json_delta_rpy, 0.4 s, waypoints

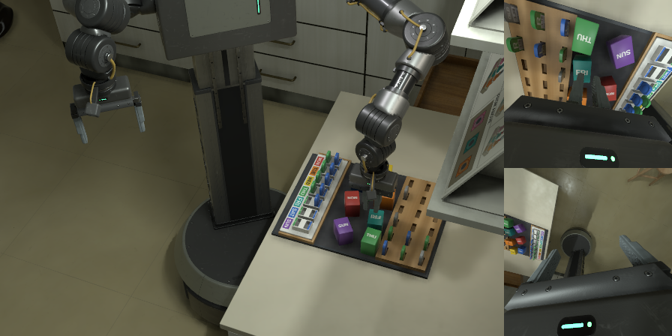R 542 -327 521, 0 0 -100, 0 -100 0, 110. L 543 256 101, -1 0 -100, -59 -81 1, 16. Base. Camera 1781 -226 1606, -69 10 -71, 22 97 -7

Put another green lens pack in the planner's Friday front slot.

{"right": {"position": {"x": 0.3, "y": -0.1, "z": -0.2}}, "left": {"position": {"x": 100.3, "y": 111.7, "z": -14.9}, "rotation": {"roll": 0.2, "pitch": -0.3, "yaw": 0.1}}, "base": {"forward": -0.1, "left": 0.0, "turn_left": 0.0}}
